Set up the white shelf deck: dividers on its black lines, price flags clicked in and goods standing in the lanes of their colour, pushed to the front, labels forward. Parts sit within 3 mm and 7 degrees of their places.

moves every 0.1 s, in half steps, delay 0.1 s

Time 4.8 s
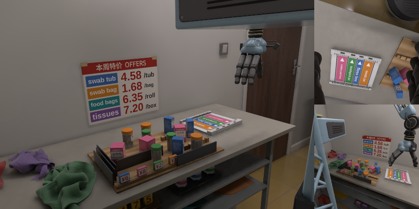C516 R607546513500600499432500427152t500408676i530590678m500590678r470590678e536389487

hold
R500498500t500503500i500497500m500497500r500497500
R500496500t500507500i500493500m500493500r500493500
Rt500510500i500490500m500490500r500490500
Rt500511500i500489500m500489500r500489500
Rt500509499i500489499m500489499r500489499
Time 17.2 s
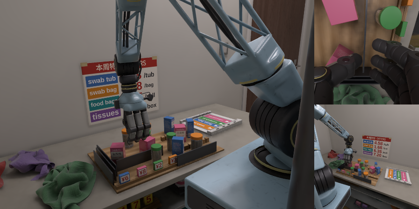C516 R474589456505600493555492417014t500480676i530517678m500517678r470517678e500448376

R500502500t500497501i500504502m500503501r500504502
Rt500481506i500528506m500519505r500528506
Rt500455507i500565502m500545506r500565502
Rt500437502i500592484m500558502r500592484
Rt500442495i500579475m500556495r500579475
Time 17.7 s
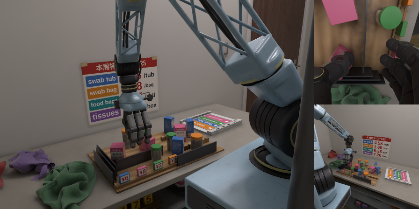C516 R474590456505600493555492417085t500446684i530574683m500555685r470574683e500448376

Rt500460492i500541482r500541482
Rt500479493i500516489r500516489
Ri500510492r500510492
Rt500497498
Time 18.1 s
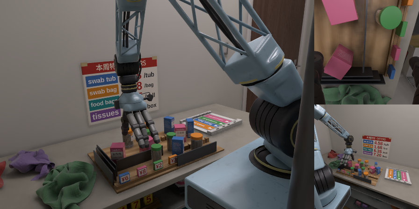C516 R474590456505600493555492417152t500408676i530618662m500590678r470618662e500448376

R506494501500504500500t500502500m500497500
R521478506500512502500t500506500m500494500e511492493
R546470515498524502500t500509500m500491500e504498481
R577474523498542502500t500511500m500490500e481516476
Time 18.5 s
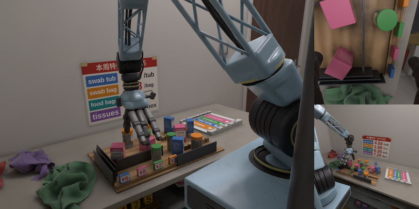C516 R479586458503600493547492412147t500413676i530624657m500584679r470624657e501447374

R598484533496556502500t500510499m500489499e458534481
R609490536496562502500t500509500m500489500e464528506
R613496539496564500500t500507500m500490500e482514536
R615502539494564501500t500506500m500490500e491506557
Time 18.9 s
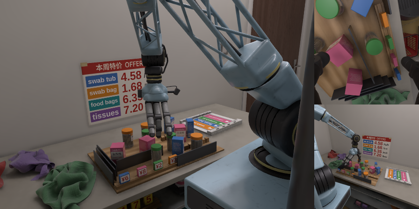C516 R500583465497599490505490401123t500424676i530624657m500571678r470624657e496452375

R611506536492560501500t500506500m500489500e479518563
R598506531492554499500t500507500m500489500e454542558
R588506528494550499500t500508500m500489500e432568554
R577508525494544499500t500508500m500489500e426582561
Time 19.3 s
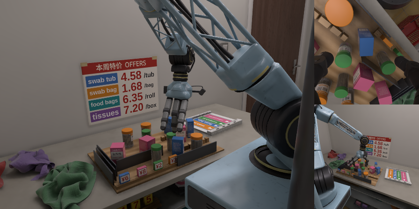C516 R522584472491599487464485408103t500431676i530624657m500558678r470624657e487460388

R571510522494538499500t500509500m500488500e429590567
R567510521494536499500t500509500m500488500e436594570
R552514516496528498500t500509499m500495500e451584564
R538516512496520498500t500509499m500495500e470564552
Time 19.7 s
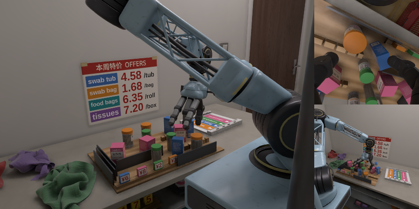C516 R535586476488598486441482421082t500440676i530624657m500545678r470624657e474478402

R521512506498510498500t500509500e485534530
Rt500509500e495512511
R500500500500500500500t500510500
R500500500t500507499i500498502m500487498r500498502
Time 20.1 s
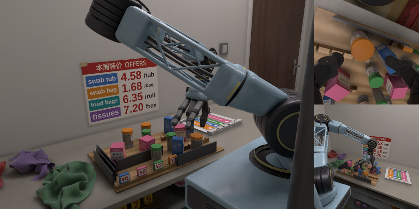C516 R538588477488598485438481424070t500450676i530624657m500543678r470624657e473482406

Rt500501500i500501500m500500499r500501500
R500498500500496500500t500501500m500501500
R500490500504482502500t500502500
R500482500506464503500
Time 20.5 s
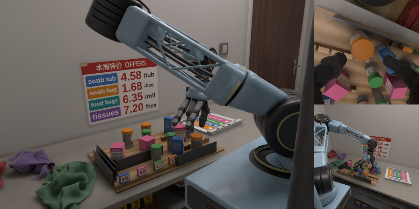C516 R538587477488598486442481421065t500453676i530624658m500541678r470624658e473481405

R500480498510438503500i500501499
R498488498515416504500e526454463
R498494498517404504500
R500498498514402502500
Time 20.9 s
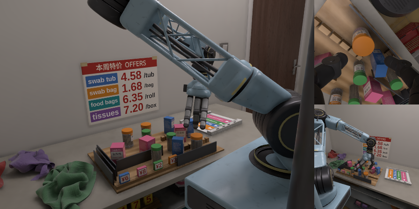C516 R537584477492599489495489401064t500455676i530623658m500542678r470623658e479471399

R498500500514402500500
R498502500512402499500
R498504498510400499500e543450475
R500504500510400497500
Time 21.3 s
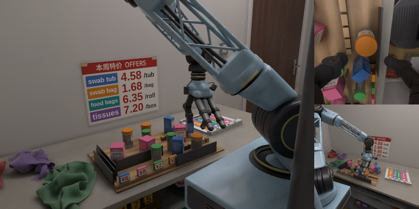C516 R537585477497600494563497423064t500455676i530623658m500542678r470623658e489459393

R498508500510404497500
R498510498507412495500
R500512498504434496500
R500514500502456498500
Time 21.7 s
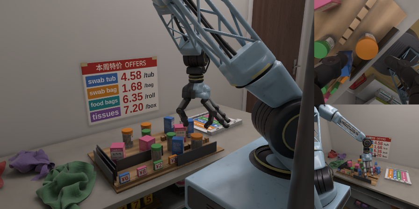C516 R537587476502600499597498475064t500455676i530623658m500542678r470623658e499450391

R500510500502478498500
R500504500
hold
R500500500500500500500
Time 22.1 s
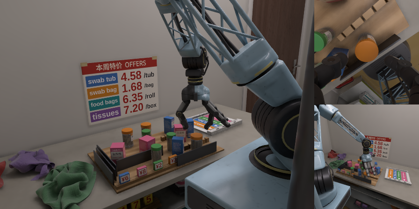C516 R537588477503600500599497485064t500455676i530623658m500542678r470623658e501449392

hold
R500502500
R500522498
R502546496498500502500e488514534
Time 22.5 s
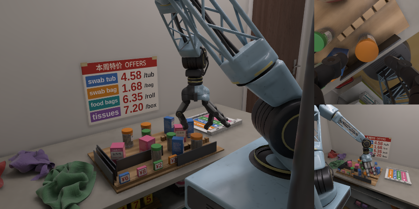C516 R537590476503600500599497485064t500455676i530623658m500542678r470623658e500449393

R504554498
R502548500
R500528500
R500510500
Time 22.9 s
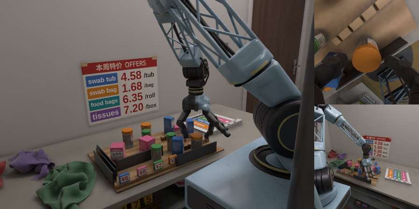C516 R537600476502600499599497485064t500455676i530623658m500542678r470623658e498453400

hold
hold
R500500500
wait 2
R500500498
hold
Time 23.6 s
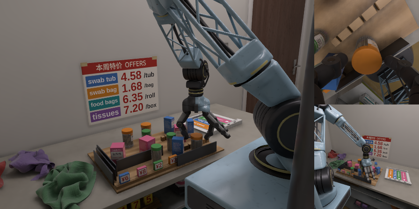C516 R537600476502600499599498485064t500455676i530623658m500542678r470623658e498453400

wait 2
R498500502t500503500m500497500
Rt500506500m500494500
Rt500509500m500490500
Rt500506500m500495500
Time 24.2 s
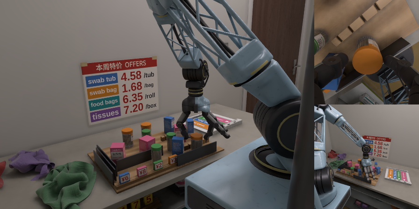C516 R537600476502600499599498485058t500458676i530623658m500539678r470623658e498453400

Rt500505500m500495500
Rt500501500m500499500
Rt500503500i500500499m500494499r500500499
Rt500506499i500497503m500489498r500497503
Rt500509498i500493506m500485496r500493506
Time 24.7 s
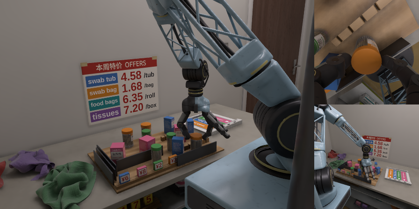C516 R537600476502600499599498485049t500462676i530622660m500534678r470622659e498453400

R500496502i500492506m500487496r500492506
R502476502t500510498i500491507m500486497r500491507
R504454504i500493505r500492506
R520432518i500493505r500493505
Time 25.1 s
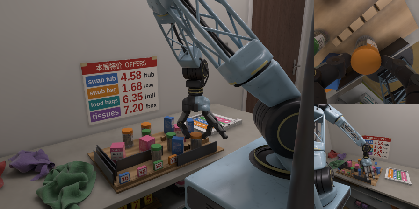C516 R537597476502600499599498485047t500463676i530613667m500533678r470613667e500451397

R541424538i500496503r500496503e522482497
R561448555500502500500i500496502m500486496
R568480563
R557502554500502500500i500499500
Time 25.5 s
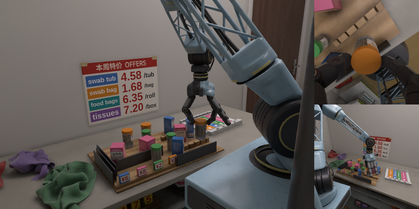C516 R547584485502600499599498484046t500463676i530607671m500533678r470608670e505448403

R538506534500502500500
R518504514
hold
R502500502
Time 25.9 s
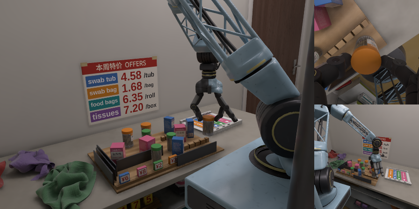C516 R553585491501600499599498484046t500463676i530601674m500533678r470608670e506449410

hold
R500502500
R500518500
R502538500
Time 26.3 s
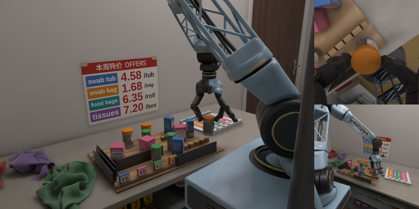C516 R553587491502600499599498483046t500463676i530601674m500533678r470608670e506450411

R502554500
R502558500e486526540
R502548498500500500500
R500532500
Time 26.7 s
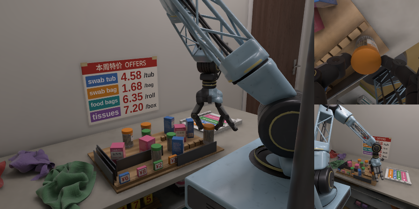C516 R554598491502600499599498484046t500463676i530601674m500533678r470608670e503455419

R500514500
R500504498
hold
hold
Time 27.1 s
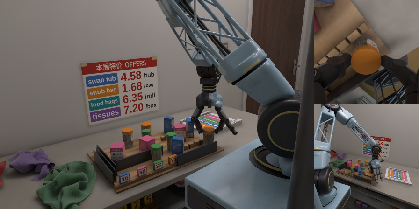C516 R554600491502600499599498484046t500463676i530601674m500533678r470608670e503455420

Rt500507499i500505497m500490498
R500502502t500502499i500502499m500496499
Rt500499500i500501500m500501500
R500500500i500499500
Rt500499500m500501500
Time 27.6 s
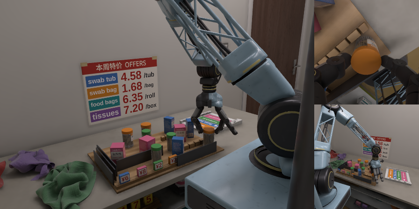C516 R554600491502600499599498483049t500462676i530602674m500534678r470608670e503455420

R500502500t500499500i500498501
Rt500497500i500505497m500504500r500503498
R500496500t500494500i500511493m500507500r500507495
R500476498500498500500t500495500i500515490m500506500
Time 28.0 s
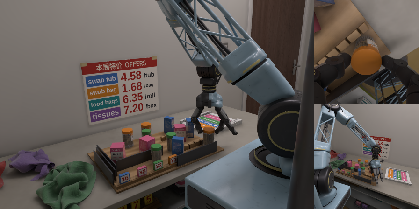C516 R554600491502600499599498483053t500460676i530602673m500536678r470609670e503455420

R500456496500488500500t500498500i500514490m500503500r500506495
R492446483500458502500i500513490r500506495
R487450471500426502500t500501500i500510492
R484462464502406502500i500507494r500507494e582434440
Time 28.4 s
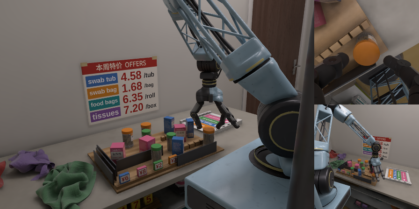C516 R552591489501600500600499505060t500457676i530619662m500540678r470614666e512445410

R482476464502400502500
R480486462502398502500r500505496
R480490462504398500500i500502498r500506495
R482492462504398500500i500503497
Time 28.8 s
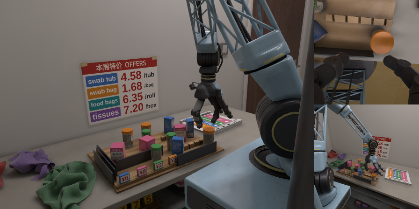C516 R549587481499600502570499571060t500457676i530622659m500540678r470616665e532433400

R480494462504398500500r500505496
R482498462506400499500r500505496
R482498464506400499500i500504496r500505496e568480476
R482500466506408497500r500505495
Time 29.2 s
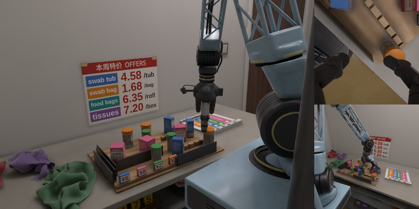C516 R545586473497600505502495600060t500457676i530622659m500540678r470621661e550427395

R482504470506420497500
R489508477504440498500
R494512485502462498500
R495510493500482500500
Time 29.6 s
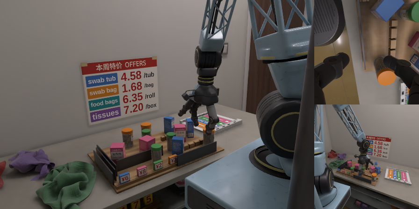C516 R542587467496600507450492586060t500457676i530622659m500540678r470624657e555426393

hold
hold
hold
hold
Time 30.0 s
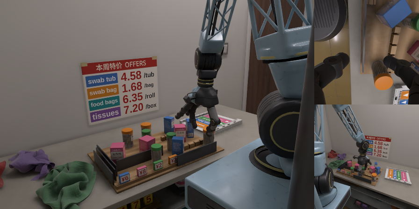C516 R541588467495600506446492584060t500457676i530622659m500540678r470625657e555426393

Rt500493503i500499501m500507502r500495504
Rt500476505i500491507m500522504r500485512
Rt500460503i500478514m500540502r500474518
Rt500457498i500472516m500541498r500471517
Rt500469496i500477512m500526497r500478512
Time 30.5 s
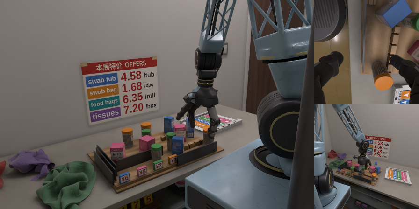C516 R541588467495600506446492584113t500432681i530609669m500568682r470608670e555426394

Rm500515496
Rt500491497m500507498
Rt500496499
Rt500500499i500497500m500499500r500498500
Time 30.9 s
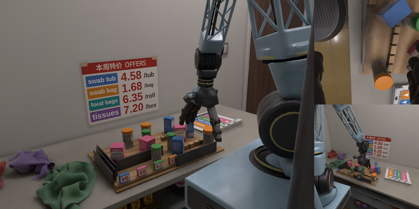C516 R541588467495600506446492584152t500408677i530591678m500589678r470591678e555426394

Rt500505500i500494500m500494500r500494500
Rt500509500i500492500m500490500r500491500
Rt500510499i500490500m500489500r500490500
Rt500510499i500490500m500489500r500490500
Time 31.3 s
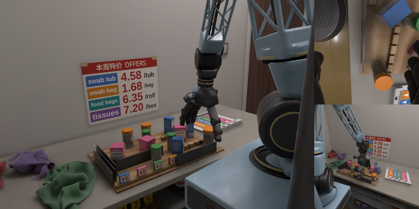C516 R541588467495600506446492584145t500414677i530584678m500582678r470583679e555426393

Rt500508499i500489500m500490500r500490500
Rt500507500i500489500m500489500r500489500
Rt500506500i500489500m500489500r500490500
Rt500507500i500489500m500489500r500489500
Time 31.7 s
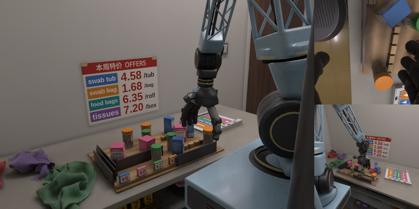C516 R541588467495600506446492584122t500423676i530570678m500569678r470571679e555426393

Rt500508500i500489500m500489500r500489500
Rt500508500i500488500m500489500r500489500
Rt500509500i500488500m500489500r500489500
Rt500509500i500488500m500489500r500489500
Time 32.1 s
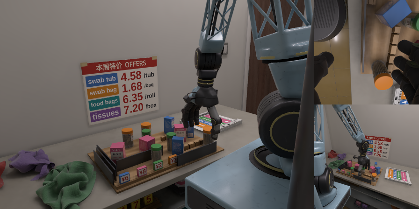C516 R541588467495600506447492584101t500431676i530557678m500556678r470558678e555426393

Rt500510500i500488500m500488500r500489500
Rt500510500i500488500m500488500r500489500
Rt500511500i500488500m500488500r500488500
Rt500510500i500488500m500488500r500488500
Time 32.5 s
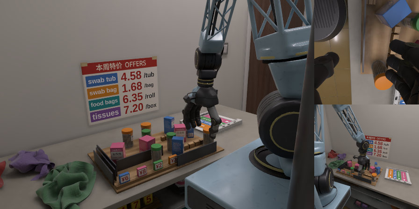C516 R541588467495600506446492584078t500442676i530543678m500543678r470545679e555426394

Rt500510500i500488500m500488500r500488500
Rt500510500i500488500m500488500r500488500
Rt500511500i500488500m500488500r500488500
Rt500512500i500488500m500488500r500488500
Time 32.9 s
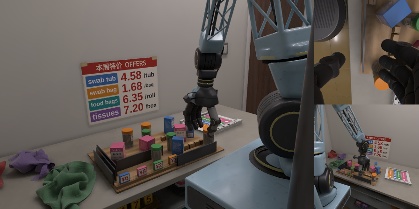C516 R541588467495600506446492584053t500453677i530529678m500529678r470531679e555426394

Rt500512500i500494500m500494500r500488500
Rt500513499i500494499m500494499r500494499
Rt500513499r500495499
Rt500513500i500496500m500497500
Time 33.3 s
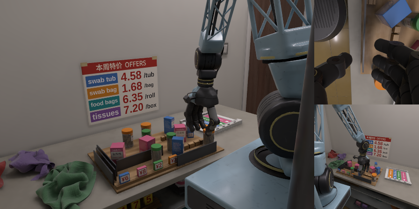C516 R541588467495600506446492584031t500466676i530520678m500520678r470520678e555426394

Rt500513500r500498500
Rt500502499m500498500r500498500
Rt500501500m500499500r500499500
Rt500502500
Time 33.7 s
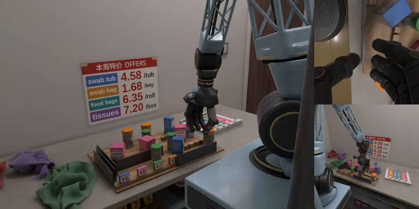C516 R541588467495600506446492584018t500476676i530517678m500518678r470517678e555426394

Rt500503500m500499500
Rt500506498i500498499m500498499r500498499
Rt500502500i500501500m500501500r500501500
Rt500502500m500501500r500501500
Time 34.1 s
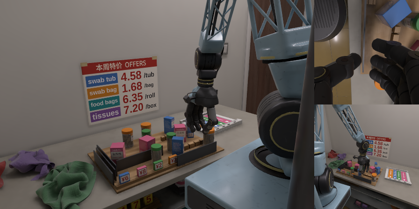C516 R541588467495600506446492584014t500480675i530517678m500517678r470517677e555426394

R502502500
R502518500
R500540500500500498500
R498564502e421526551
R500576500e413534564
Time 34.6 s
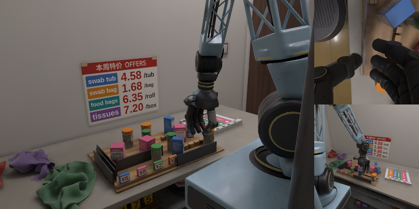C516 R541593467496600506446493584014t500480676i530518678m500517678r470518678e546429400

R504570500e437532564
R504554500e468524556
R502538500502498500500e489516544
R500526500
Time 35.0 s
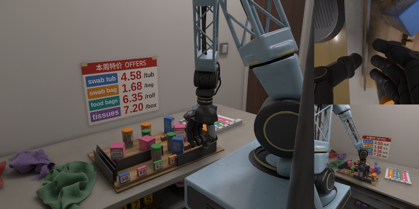C516 R542607467497600506446493584014t500480676i530518678m500517678r470518678e536435412

R500514498500500500500
hold
hold
hold
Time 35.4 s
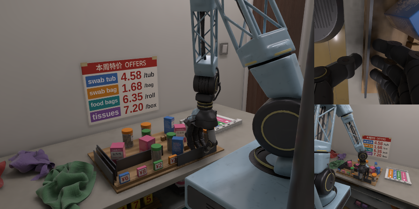C516 R542610467497600506446493584014t500480676i530518678m500517678r470518678e536436414

Rt500501500i500498500m500499500r500499500
Rt500504500i500495500m500495500r500496500
hold
Rt500504500i500495500m500495500r500496500
Rt500504500i500495500m500495500r500496500
